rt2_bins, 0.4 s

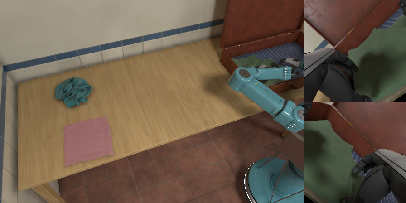R 513 -98 91, 19 0 -98, 98 1 19, 60, tips 15 9 125, 21 84 125, 4 85 125. L 512 89 91, 18 0 -98, -98 -1 -18, 60, tips 15 -9 124, 21 -84 125, 5 -84 125. Base. Camera -222 1056 1115, 59 -21 -78, -34 -94 0

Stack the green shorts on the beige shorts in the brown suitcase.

0 129 128 152 128 136 128 94 128 128 128 128 128 128 128 128 128 128 128 150 128 135 128 94 128 128 128 128 128 128 128 128 128 128 128 128
